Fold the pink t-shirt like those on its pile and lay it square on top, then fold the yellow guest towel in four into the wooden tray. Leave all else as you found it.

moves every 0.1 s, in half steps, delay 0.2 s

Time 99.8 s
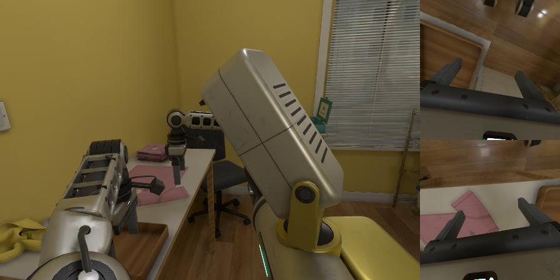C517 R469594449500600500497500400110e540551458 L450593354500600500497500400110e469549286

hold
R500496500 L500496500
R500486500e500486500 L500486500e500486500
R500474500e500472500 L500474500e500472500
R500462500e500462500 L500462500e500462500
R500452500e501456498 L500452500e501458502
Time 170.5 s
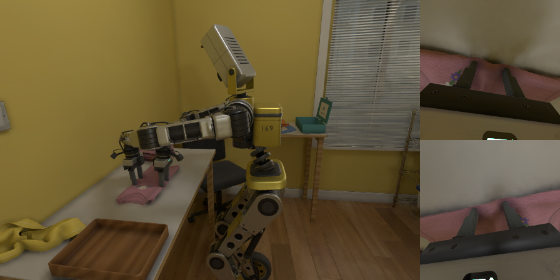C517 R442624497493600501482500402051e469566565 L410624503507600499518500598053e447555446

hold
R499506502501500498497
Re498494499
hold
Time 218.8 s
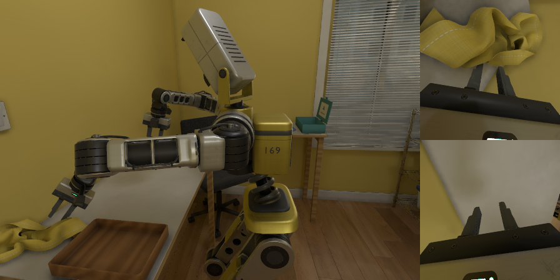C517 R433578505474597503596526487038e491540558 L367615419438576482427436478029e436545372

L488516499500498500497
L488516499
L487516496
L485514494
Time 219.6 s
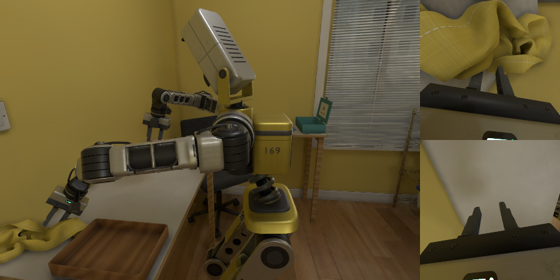C517 R433578505474597503596526487038e491540558 L362621418439577481427436477026e436550376

hold
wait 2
L500502500500500500492
hold
hold
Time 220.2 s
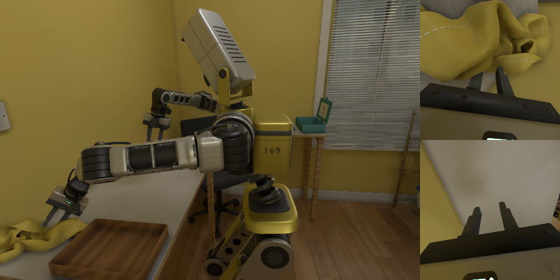C517 R433578505474597503596526487038e491540558 L362621418439577481427436477020e436550376

hold
L500498500500500500492
hold
L498498499500500500497
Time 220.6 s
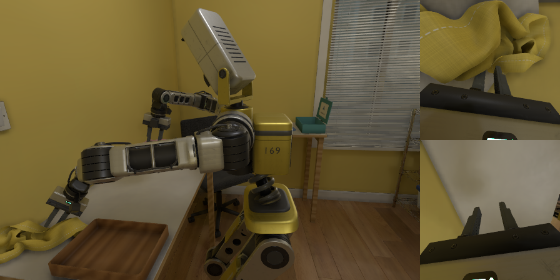C517 R433578505474597503596526487038e491540558 L362621418439577481427436477009e436550376

hold
L500500500500500500506
hold
hold
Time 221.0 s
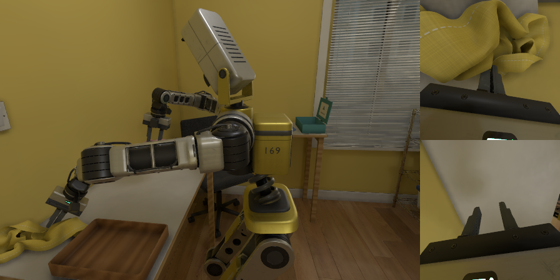C517 R433578505474597503596526487038e491540558 L362621418439577481427436477008e436550376

hold
L500500500500500500492
hold
hold
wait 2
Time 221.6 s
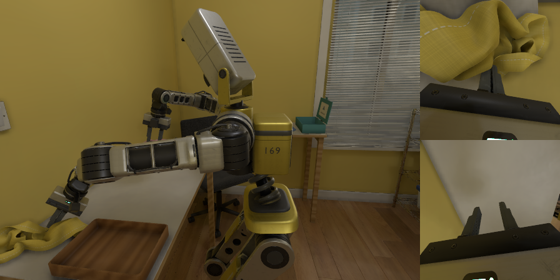C517 R433578505474597503596526487038e491540558 L362621418439577481427436477002e436550376

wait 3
L503486505
L508472509
L510464509
L510466509
L507466510
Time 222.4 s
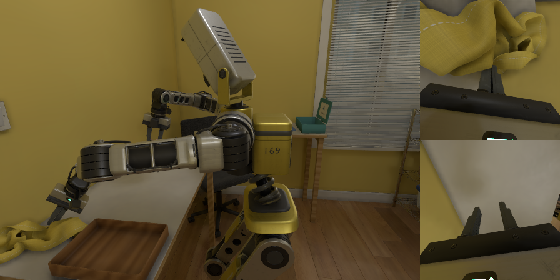C517 R433578505474597503596526487038e491540558 L363617419439577481427436477002e436547376

L507466510
L507466510
L508468509
L507482506
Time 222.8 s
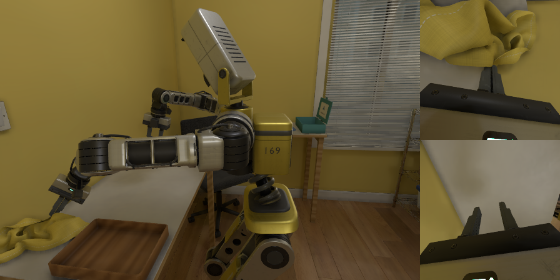C517 R433578505474597503596526487038e491540558 L365610422439577481427436477002e436544375

L502494501
L500500500
hold
hold
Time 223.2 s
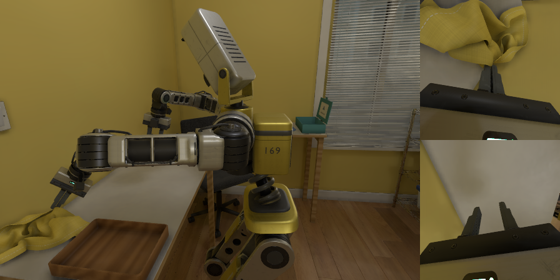C517 R433578505474597503596526487038e491540558 L366606422439577481427436477002e436542375

hold
L503478505499502502500e502478499
L507454512499504504500
L510444517499506504500
L508446515499506504500
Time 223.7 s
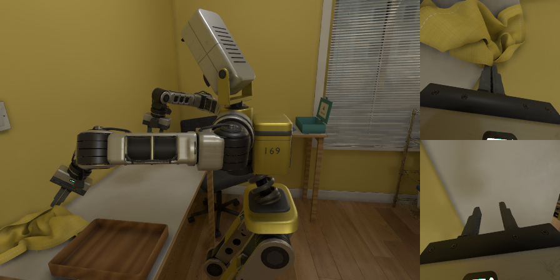C517 R433578505474597503596526487038e491540558 L366601424437576481428435478002e436539375

L509446513499506504500
L510446515499506504500
L510446515499506502500
L512446516499506502500
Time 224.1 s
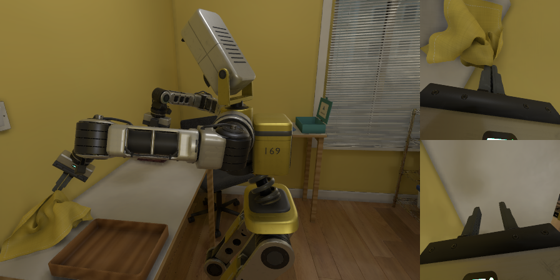C517 R433578505474597503596526487038e491540558 L368589427434574484429432482002e437533374

L512444516499506504500
L512446516499506504500e508466502
L512446516499506504500
L514446516499506504500
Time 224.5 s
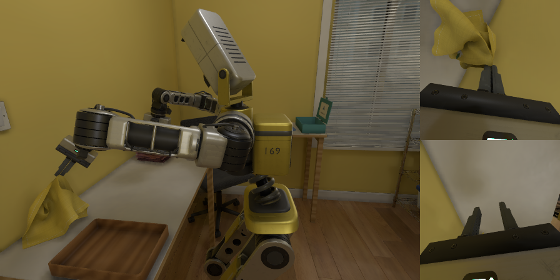C517 R433578505474597503596526487038e491540558 L371577431432572487429431486002e438527374

L515446519498508506500
L515444519500510506500
L517444519500510506500
L517444519500508506500
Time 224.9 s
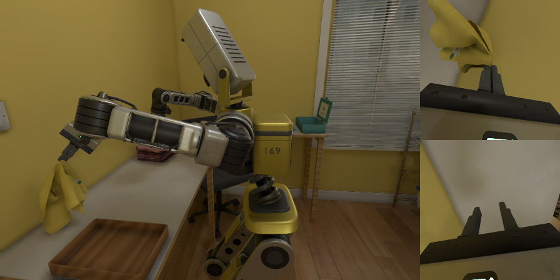C517 R433578505474597503596526487038e491540558 L374565435429569490431428490002e440521373

L521444523498510508500
L521442523500510508500e512468501
L523444521500510506500
L523444521500510506500
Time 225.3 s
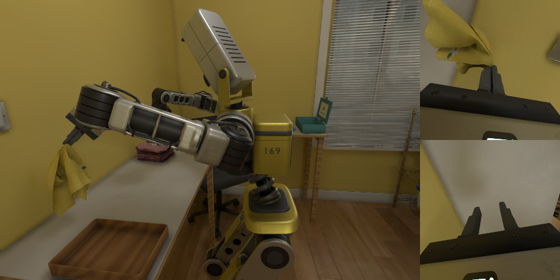C517 R433578505474597503596526487038e491540558 L378553439424565495435424495002e442515373

L523444521500510506500
L524444519498510506500
L524446519498510506500
L524446517500510506500
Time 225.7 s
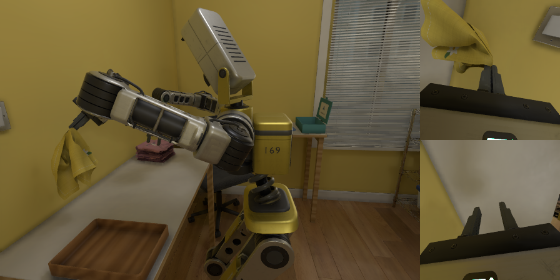C517 R433578505474597503596526487038e491540558 L384540444421562501438421500002e445510374

L525446515500510508500e517474499
L524448511500510508500e518474497
L524450511500510506500e514480496
L523452509501510504500e512482493
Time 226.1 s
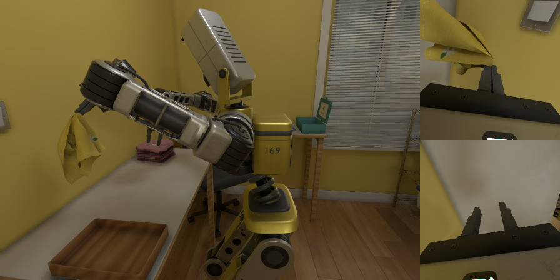C517 R433578505474597503596526487038e491540558 L389529447419558507443418505002e448504373

L524452509501510504500e514482494
L524452509501510504500
L525452507501510504500
L526454505503510505500
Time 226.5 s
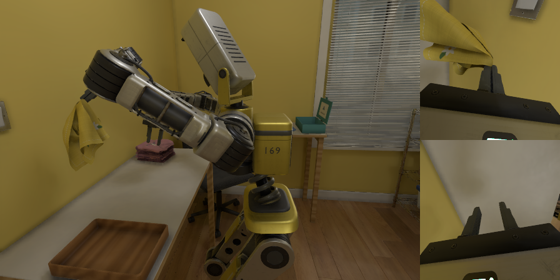C517 R433578505474597503596526487038e491540558 L394518450417555514446416509002e451501372

L527454506501510504500
L527454506501508504500
L528454504501508504500
L529454502501510504500
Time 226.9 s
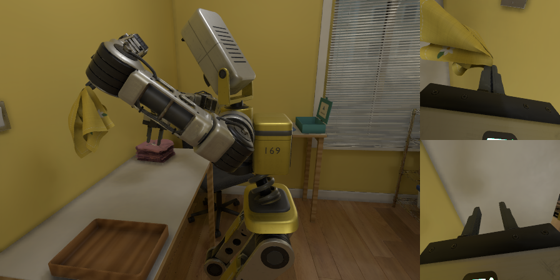C517 R433578505474597503596526487038e491540558 L400508451417552520449415512002e454498371

L529456502501510504500e515484490
L529458502501510504500e517484490
L529460502501510504500e515488490
L525462499501510504500
